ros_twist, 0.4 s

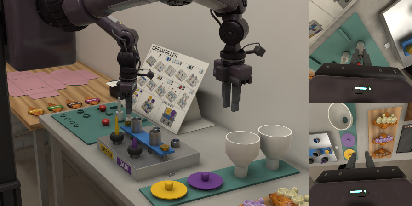R 475 -360 1145, 0 0 -100, 1 -100 0, 28. L 479 272 932, 0 0 -100, -63 -78 0, 13. Base. Camera -366 -1400 1613, 47 82 -33, 87 -50 -1

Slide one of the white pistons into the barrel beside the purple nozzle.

right_twist: {linear: {x: 0.000, y: 0.000, z: 0.000}, angular: {x: 0.00, y: 0.00, z: 0.00}}
right_gripper: {position: 0.028}
left_twist: {linear: {x: 0.000, y: -0.002, z: 0.112}, angular: {x: 0.00, y: 0.00, z: 0.00}}
left_gripper: {position: 0.000}
cmd_vel: {linear: {x: 0.000, y: 0.000}, angular: {z: 0.000}}
